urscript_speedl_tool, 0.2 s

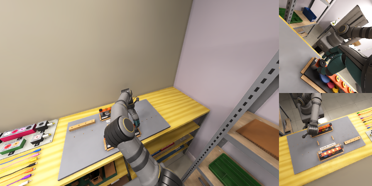R -26 529 418, 2 100 -4, 43 -5 -90, 30, tips 13 18 104, 20 61 106, 6 60 105. Base. Camera 625, 0 55 83, 100 0 0

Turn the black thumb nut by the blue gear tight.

speedl(in_tool([-0.002, 0.002, -0.004, 0.00, 0.03, -0.74]), a=5)
rq_move(159)
set_thumb([0.000, 0.000, 0.000])
set_index([0.000, 0.000, 0.000])
set_middle([0.000, 0.000, 0.000])
set_base([0.000, 0.000, 0.00])
